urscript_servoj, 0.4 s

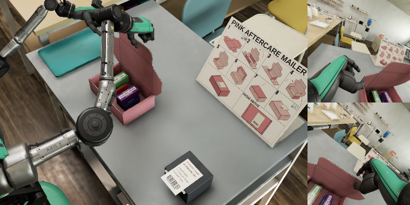R joints 97 13 -62 70 46 -85 45, 667 -16 1108, 12 1 -99, 99 4 12, 9, tips 15 29 125, 16 64 126, 6 43 75, -10 40 66, -21 39 60. L joints 45 30 -4 88 66 -68 37, 648 218 1020, 14 -83 -54, -98 -17 1, 18, tips 15 -23 125, 16 -69 125, 6 -44 74, -10 -40 66, -22 -39 60. Torso joints 228. Base. Camera 159 -770 1895, 38 50 -78, 80 -60 0
servoj([1.7001, 0.2297, -1.0893, 1.2162, 0.8100, -1.4864, 0.7933]) # right
rq_move(230) # right
set_thumb([0.015, 0.029, 0.125]) # right
set_index([0.016, 0.064, 0.126]) # right
set_middle([0.006, 0.043, 0.075]) # right
set_ring([-0.010, 0.040, 0.066]) # right
set_little([-0.021, 0.039, 0.060]) # right
servoj([0.7801, 0.5256, -0.0653, 1.5333, 1.1555, -1.1830, 0.6512]) # left
rq_move(207) # left
set_thumb([0.015, -0.023, 0.125]) # left
set_index([0.016, -0.069, 0.125]) # left
set_middle([0.006, -0.044, 0.074]) # left
set_ring([-0.010, -0.040, 0.066]) # left
set_little([-0.022, -0.039, 0.060]) # left
set_torso([0.228])
set_base([0.000, 0.000, 0.0000])

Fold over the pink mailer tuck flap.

servoj([1.6496, 0.2577, -1.1014, 1.2702, 0.7777, -1.4492, 0.8166]) # right
rq_move(255) # right
set_thumb([0.015, 0.037, 0.124]) # right
set_index([0.017, 0.052, 0.126]) # right
set_middle([0.006, 0.043, 0.074]) # right
set_ring([-0.010, 0.040, 0.067]) # right
set_little([-0.021, 0.038, 0.059]) # right
rq_move(206) # left
set_index([0.015, -0.070, 0.125]) # left
set_ring([-0.010, -0.040, 0.067]) # left
set_little([-0.021, -0.039, 0.059]) # left
set_base([0.000, 0.000, -0.0002])
